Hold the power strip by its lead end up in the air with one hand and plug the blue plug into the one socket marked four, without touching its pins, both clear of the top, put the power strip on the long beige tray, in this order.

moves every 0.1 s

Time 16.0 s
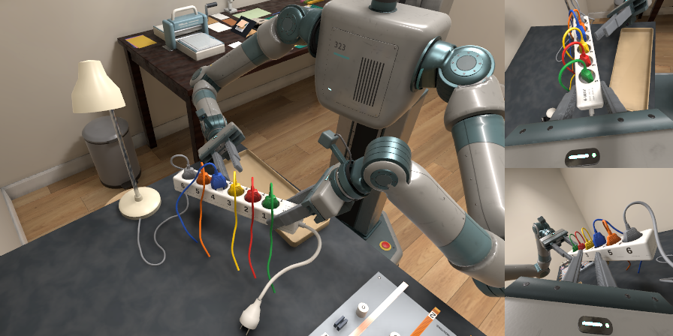C541 R488643409524484404424558471029e458660557 L514644377441576525551512585055e620644346

R501499500519488427500
R501499500519488428500e491490498
R501499500514490444500e490489498
R500499501509494465500e492491498
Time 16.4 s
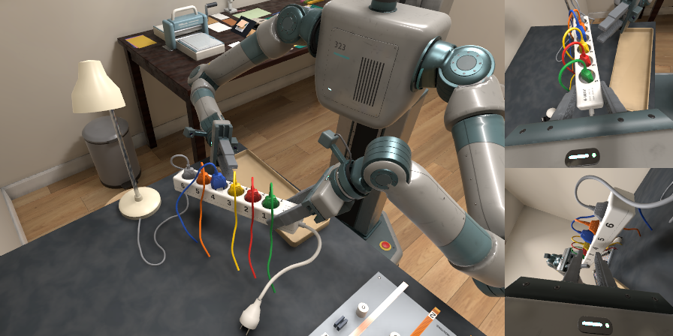C541 R488643409525485404488598481029e456658556 L514644377441576525551512585055e620644346

hold
hold
hold
hold
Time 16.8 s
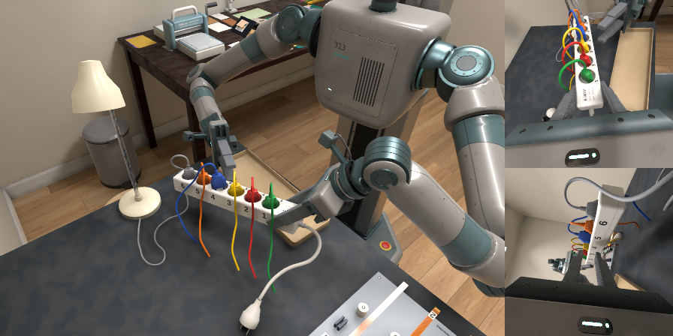C541 R488643409525485404503599485029e455657556 L514644377441576525551512585055e620644346

R502501499500500500540
R501502497500501500540
R500500489501500499539
R498497481502500497500e518530480
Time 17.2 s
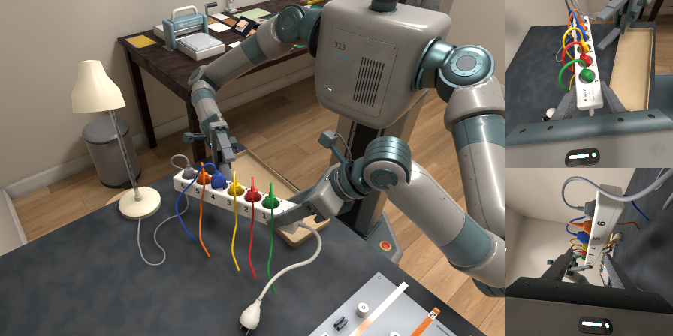C541 R488643407525485404503599485083e456659556 L514644377441576525551512585055e620644346

R496495473e519534470
R496495470e518532466
R495496472e511523468
R496496478
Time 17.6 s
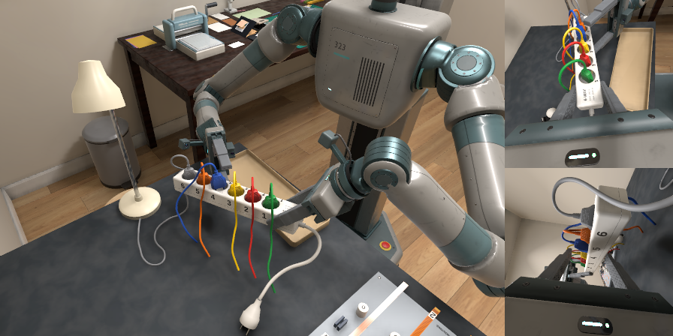C541 R487642398525486404505599487083e461668547 L514644377441576525551512585055e620644346

R497497486
hold
hold
hold
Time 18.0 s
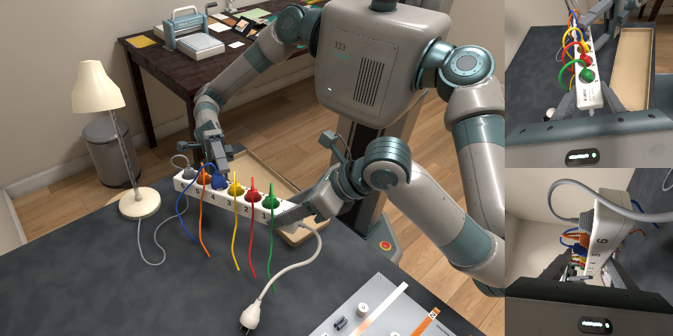C541 R486642396525486404505599487083e462670543 L514644377441576525551512585055e620644346

hold
hold
R501500501500500500469
R501502501
R501502500 L501498501500500502500
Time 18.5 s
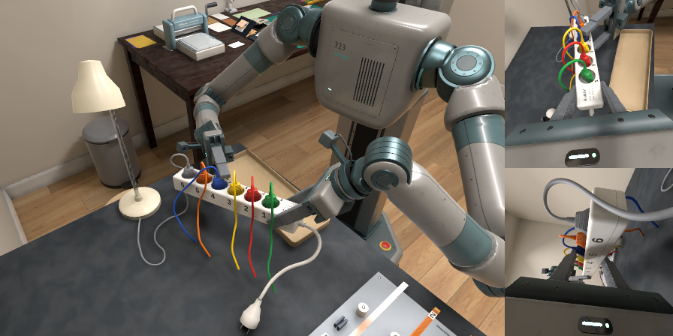C541 R486642396525486404504599487057e462670543 L514643378440576527551510585055e620644346

R501502500
R502501500499500500500
R502501501498500502500
R503500501497501504505e477477499
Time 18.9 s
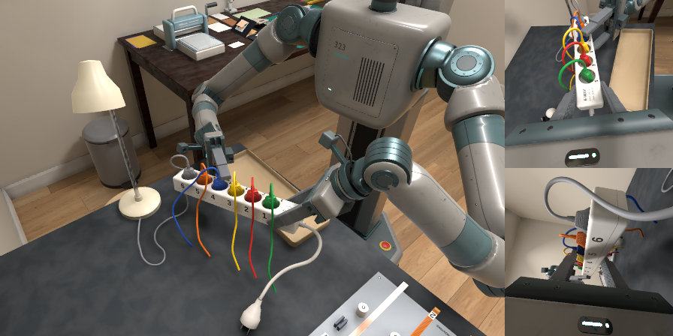C541 R486643395525485404503599485057e460667543 L514644377440576526551511585055e620644346

R502500502496501505500e471467499
R502500502e475471498
Re483479498
hold
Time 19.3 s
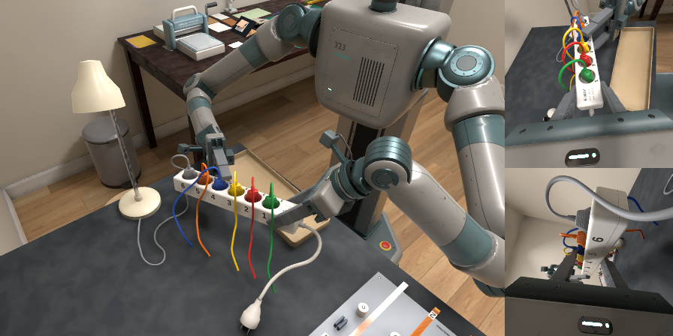C541 R486643396524483405500598482057e453659543 L514644377440576525551513585055e621644346

hold
hold
hold
hold
hold
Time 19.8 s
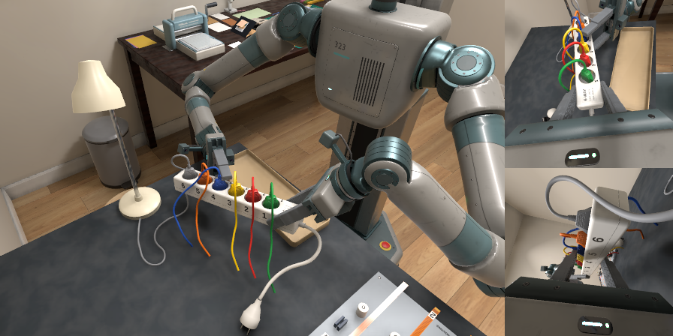C541 R486644396525483405500598482057e452658543 L514644377440576525551513585055e621644346

R501499501500500502515
hold
R501498501
hold
hold
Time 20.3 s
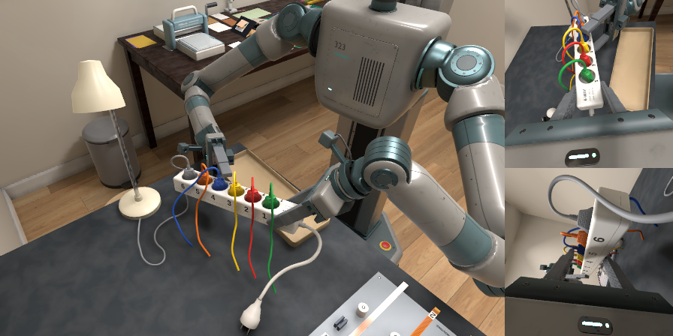C541 R486644396525483405498598482072e452658543 L514644377440576525551512585055e620644346

hold
R503499503
R504499509
R505500519501500499500
R505501531
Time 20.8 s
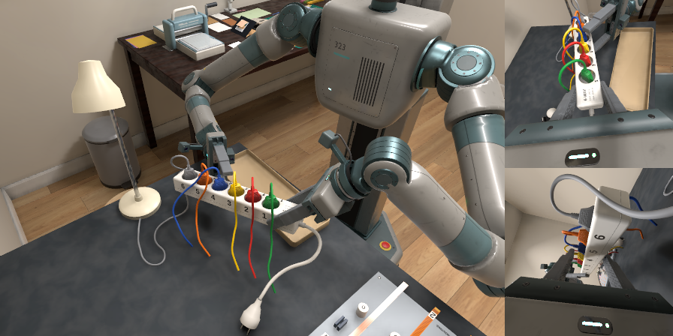C541 R487644397525483405498598482072e452658545 L514644377440576525551512585055e620644346

R509501534502499500500e490474528
R511501528504499502500e475455517
R511504519507500504500e468446505
R509506512510501506500e468445497
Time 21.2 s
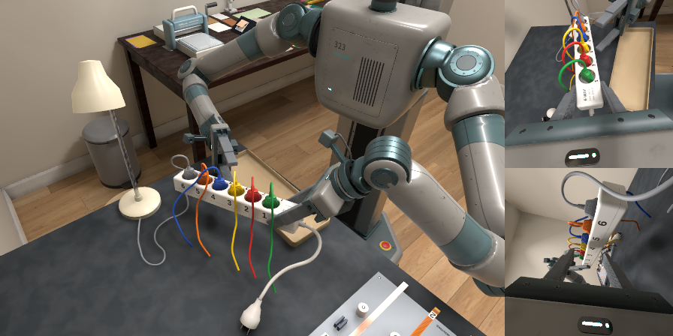C541 R489644407526487404498599486072e447647552 L514644378440576525551512585055e620644346

R509507509512501507500
R511508506514501508500
R513508503515500509500
R515509501517500511500e474446472
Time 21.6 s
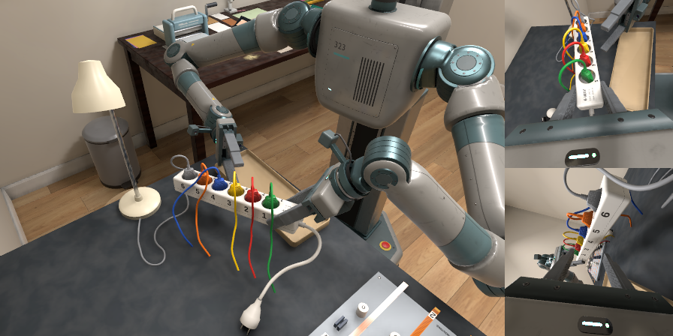C541 R492646408525501403490600498072e438631548 L514644378440576525551512585055e620644346

R516510500518500512500e476446467
R516513498520500513500e478445459
R513516495522500514500e480441450
R510519490523499514500e483436440
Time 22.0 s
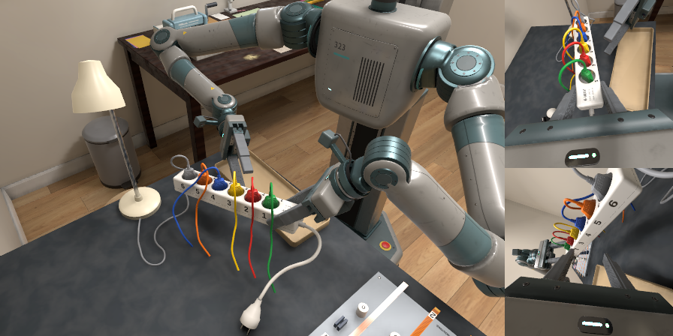C541 R496649408524518405480597514072e431615537 L514644378440576525551512585055e620644346

R507519488523499514500e489434433
R507518486523499514500e493432428
R509515487523500515500
R512512490523500515500
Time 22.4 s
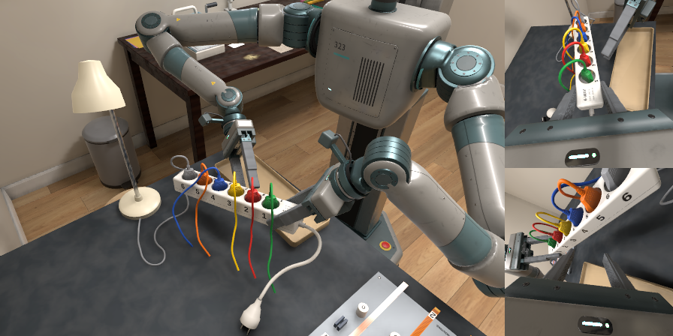C541 R499655404520543412467588535072e429596517 L514644377440576525551512585055e620644346

R514511494523500515500
R515511500523500515500
R515511505523501515500
R514511511523501515500
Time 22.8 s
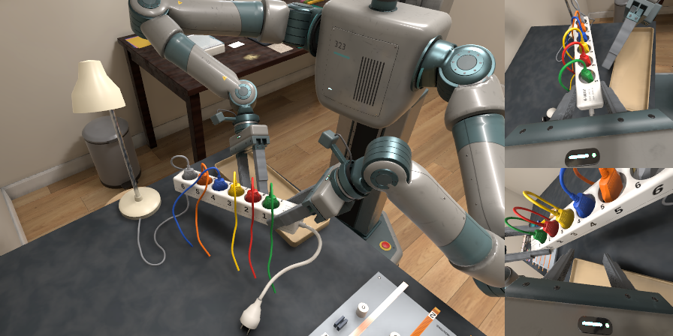C541 R503659402511567426453569555072e434576495 L514644377440576525551512585055e620643346

R514511516523501515500
R513511520523500514500e546439441 L499498499502502502500
R512512524522500514500e549444445 L496499495503506501500
R508513524522500514500e553449448 L493501490505511501500
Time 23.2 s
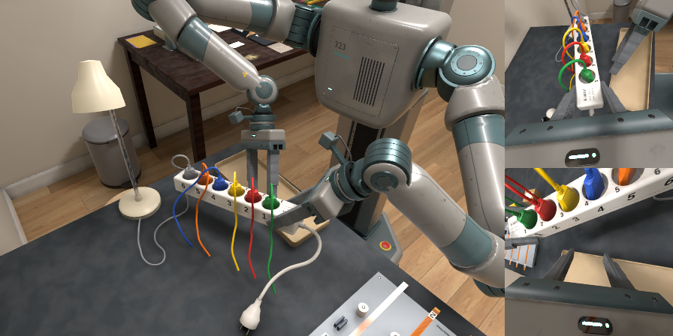C541 R508663407500583444444546569072e446558476 L514644377441576527553511584055e620644346

R505514519522500515500e556456448 L490503484506515500500
R502515513523500515500 L488504481507518500500
R502514509522500514500e557472451 L487504478507519499500
R502513507521500513500e546487458 L488504479507518500500
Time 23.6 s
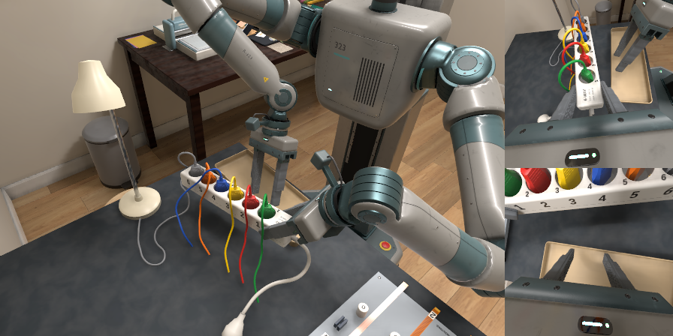C541 R509668411486592464439520577072e463546460 L511646371449575543568504573055e615642346

R501511507518500511500e534500466 L489502482506516500500
R501508506514500508500e524505475 L492501488505512501500
R501505505e513504485 L495499494
Re507503492
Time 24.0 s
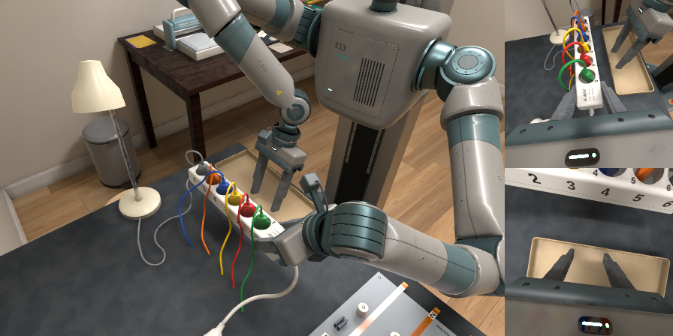C541 R509671413476595480438501578072e473545452 L508647366458573554578500562055e608640345

hold
R500499501500500501500 L500498501502501501500
R500499501
hold
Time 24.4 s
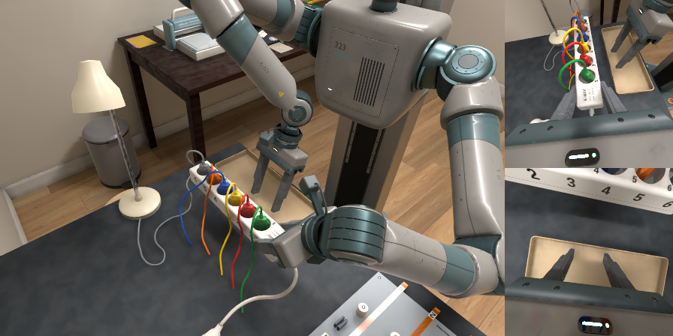C541 R509671413475595481438500578072e473545451 L508647366458573554579500561055e608640346

hold
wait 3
R499500502 L499497502
hold
L499497502502501501500
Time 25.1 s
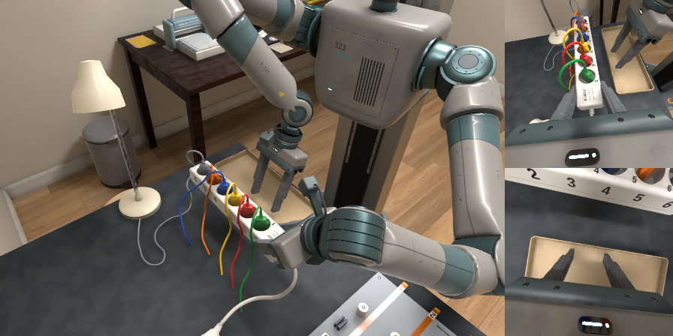C541 R509671413475595481438499578072e473545451 L508648366458573555579499561055e608640346

L500497502
hold
L500497502501500501500
hold
